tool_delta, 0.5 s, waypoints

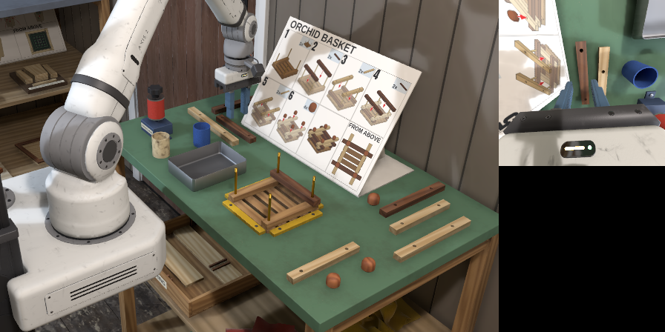R -5 771 1513, 0 100 -1, -79 0 -61, 33. Base. Camera 828, 2 53 85, 100 -3 0

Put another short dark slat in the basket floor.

R499504542500500500500 B500500500
